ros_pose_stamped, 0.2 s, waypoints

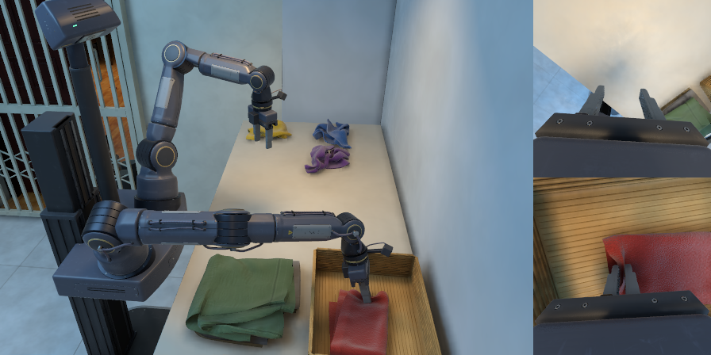R 759 -164 27, 30 -19 -94, -12 -98 16, 9. L 418 278 282, 0 0 -100, 65 -76 0, 59. Base. Camera 586 -1086 973, -10 85 -52, 99 11 -1
right_pose: {position: {x: 0.7585, y: -0.1636, z: 0.0266}, orientation: {x: 0.983, y: -0.049, z: 0.155, w: 0.090}}
right_gripper: {position: 0.0086}
left_pose: {position: {x: 0.4176, y: 0.2782, z: 0.2820}, orientation: {x: 0.939, y: 0.344, z: 0.001, w: 0.001}}
left_gripper: {position: 0.0595}
base: {forward: 0.0000, left: 0.0000, turn_left: 0.000}

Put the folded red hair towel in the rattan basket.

right_pose: {position: {x: 0.7577, y: -0.1656, z: 0.0208}, orientation: {x: 0.983, y: -0.049, z: 0.152, w: 0.090}}
right_gripper: {position: 0.0084}
left_pose: {position: {x: 0.4178, y: 0.2780, z: 0.2821}, orientation: {x: 0.939, y: 0.344, z: 0.001, w: 0.001}}
